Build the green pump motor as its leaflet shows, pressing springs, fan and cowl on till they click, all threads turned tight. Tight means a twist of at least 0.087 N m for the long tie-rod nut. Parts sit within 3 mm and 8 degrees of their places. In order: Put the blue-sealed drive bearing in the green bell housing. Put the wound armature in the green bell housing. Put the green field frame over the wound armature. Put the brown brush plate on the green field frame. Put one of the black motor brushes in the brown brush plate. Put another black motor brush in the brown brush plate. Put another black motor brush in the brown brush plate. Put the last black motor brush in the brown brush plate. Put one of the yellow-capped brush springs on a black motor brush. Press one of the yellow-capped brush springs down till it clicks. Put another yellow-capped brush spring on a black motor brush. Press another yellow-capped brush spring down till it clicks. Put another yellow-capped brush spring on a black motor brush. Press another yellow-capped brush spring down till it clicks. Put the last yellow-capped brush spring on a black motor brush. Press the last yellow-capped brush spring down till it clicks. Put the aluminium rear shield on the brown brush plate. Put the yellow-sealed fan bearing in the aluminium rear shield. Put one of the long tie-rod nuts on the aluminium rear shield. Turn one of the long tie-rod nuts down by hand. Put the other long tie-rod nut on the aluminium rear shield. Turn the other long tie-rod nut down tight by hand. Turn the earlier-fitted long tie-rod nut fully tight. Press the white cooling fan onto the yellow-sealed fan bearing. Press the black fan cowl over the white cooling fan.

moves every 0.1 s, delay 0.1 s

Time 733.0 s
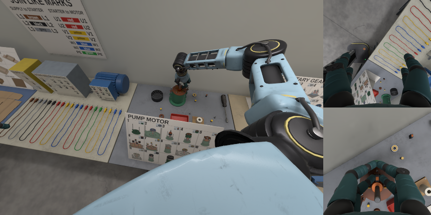C557 R536637386522594526578499437000t519493631i519506630m481511631r481489632e576553326 L375584271500600500457500590112t519566631i519434631m481434631r481566631e378542195 E474557

hold
hold
hold
hold
hold
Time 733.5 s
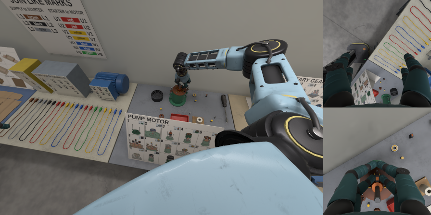C557 R536637386522594526578499437000t519493631i519506630m481511631r481489632e577553326 L376584271500600500457500590112t519566631i519434631m481434631r481566631e378542195 E474557

Rt500499500i500501500m500497498r500503498
Rt500494500i500507500m500502499r500498499
Rt500491501i500510501m500505500r500495500
Ri500509501m500505500r500494500
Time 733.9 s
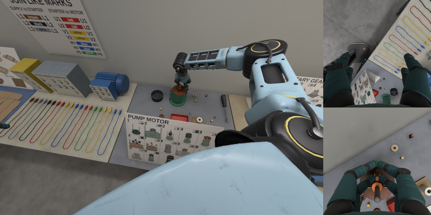C557 R536637386522594526578499437004t519489631i519509630m481513631r481488631e577553326 L376584271500600500457500590112t519566631i519434631m481434631r481566631e378542195 E474557

hold
Rt500498500r500498500
hold
hold
R501494499
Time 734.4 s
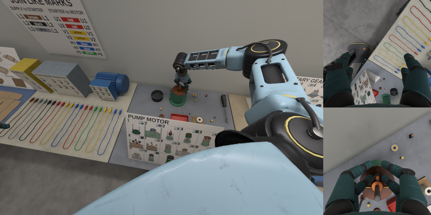C557 R536637386522594526578499437017t519483631i519517631m481517631r481483631e577553326 L376584271500600500457500590112t519566631i519434631m481434631r481566631e378542195 E474557

R501487499
R501475499
R500467499
R501464499
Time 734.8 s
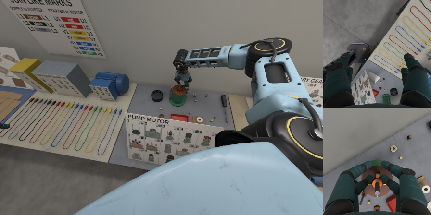C557 R536632386522594526578499437018t519483631i519517631m481517631r481483631e578551326 L376584271500600500457500590112t519566631i519434631m481434631r481566631e378542195 E474557

R501467499
R500478499
R500489499
hold
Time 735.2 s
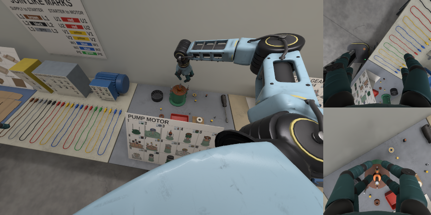C557 R536622386522594526578499437018t519483631i519517631m481517631r481483631e581548325 L376584271500600500457500590112t519566631i519434631m481434631r481566631e378542195 E474557

hold
hold
hold
R507491496500507500500t500497500i500504500m500504500r500497500e501494499
R513483494499515501500
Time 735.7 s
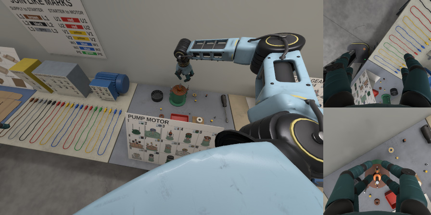C557 R536622386522594526577499437018t519483631i519517631m481517631r481483631e581548325 L376584271500600500457500590112t519566631i519434631m481434631r481566631e378542195 E474557

R524483491498525502500t500497500m500503500
R531490490497533503500
R535499490497539504500
R534506491498541504500
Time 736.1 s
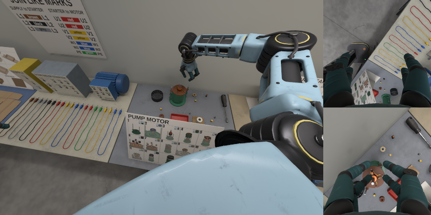C557 R544617383526595516555499417025t519479631i519520631m481521631r481480632e584546323 L376584271500600500457500590112t519566631i519434631m481434631r481566631e378542195 E474557

R532511492498542504500
R529513493499542505500
R528514493500542505500
R526514493500541505500
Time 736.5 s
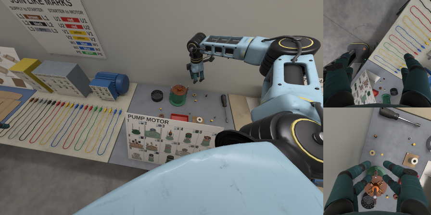C557 R554621380525597501508499400025t519479631i519521631m481521631r481480632e587548321 L375584271500600500457500590112t519566631i519434631m481434631r481566631e378542195 E474557

R525515494501541504500
R524515495501542504500e507504496
R523516496502542504500e507503495
R523517497503542504500
